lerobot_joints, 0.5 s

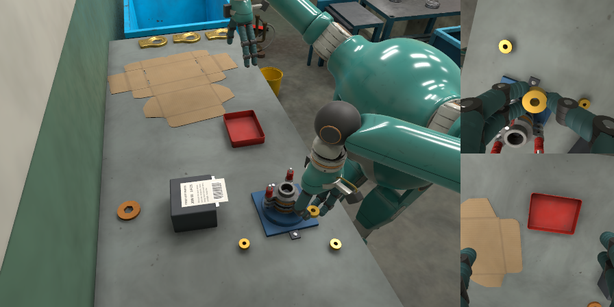R joints 150 87 -85 107 126 -109 -33, 400 -259 272, 0 0 -100, 0 100 0, 126, tips 0 -75 146, 12 74 147, -12 74 147. L joints 139 84 -93 111 -65 91 65, 458 242 150, 1 0 -100, 98 18 1, 16, tips 0 17 145, 12 -16 146, -12 -17 146. Torso joints 386. Base. Camera 772 549 715, -27 -66 -70, -92 40 -1
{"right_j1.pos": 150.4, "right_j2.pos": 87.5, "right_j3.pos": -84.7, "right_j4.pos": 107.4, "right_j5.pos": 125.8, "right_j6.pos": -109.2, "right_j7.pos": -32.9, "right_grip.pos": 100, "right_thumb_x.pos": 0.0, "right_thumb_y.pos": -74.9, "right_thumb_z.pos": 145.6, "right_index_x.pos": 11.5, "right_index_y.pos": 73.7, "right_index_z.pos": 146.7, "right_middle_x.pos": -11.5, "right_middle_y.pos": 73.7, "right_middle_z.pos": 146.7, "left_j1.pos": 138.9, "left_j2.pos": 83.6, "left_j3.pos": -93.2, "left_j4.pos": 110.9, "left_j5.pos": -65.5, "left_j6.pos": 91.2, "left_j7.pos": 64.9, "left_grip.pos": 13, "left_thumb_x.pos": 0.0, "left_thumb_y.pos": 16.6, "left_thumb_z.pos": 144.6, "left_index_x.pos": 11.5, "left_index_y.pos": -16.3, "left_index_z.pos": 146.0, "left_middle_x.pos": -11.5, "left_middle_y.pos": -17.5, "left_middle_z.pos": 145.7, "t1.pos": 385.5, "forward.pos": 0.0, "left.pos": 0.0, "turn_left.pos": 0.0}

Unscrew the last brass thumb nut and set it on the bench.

{"right_j1.pos": 150.4, "right_j2.pos": 87.5, "right_j3.pos": -84.7, "right_j4.pos": 107.4, "right_j5.pos": 125.8, "right_j6.pos": -109.2, "right_j7.pos": -32.9, "right_grip.pos": 100, "right_thumb_x.pos": 0.0, "right_thumb_y.pos": -74.9, "right_thumb_z.pos": 145.6, "right_index_x.pos": 11.5, "right_index_y.pos": 73.6, "right_index_z.pos": 146.8, "right_middle_x.pos": -11.5, "right_middle_y.pos": 73.6, "right_middle_z.pos": 146.8, "left_j1.pos": 128.4, "left_j2.pos": 93.6, "left_j3.pos": -95.3, "left_j4.pos": 118.3, "left_j5.pos": -74.2, "left_j6.pos": 83.5, "left_j7.pos": 15.0, "left_grip.pos": 1, "left_thumb_x.pos": 0.0, "left_thumb_y.pos": -3.4, "left_thumb_z.pos": 135.3, "left_index_x.pos": 11.5, "left_index_y.pos": -1.6, "left_index_z.pos": 139.8, "left_middle_x.pos": -11.5, "left_middle_y.pos": -2.7, "left_middle_z.pos": 139.6, "t1.pos": 385.3, "forward.pos": -0.1, "left.pos": -0.1, "turn_left.pos": 0.0}
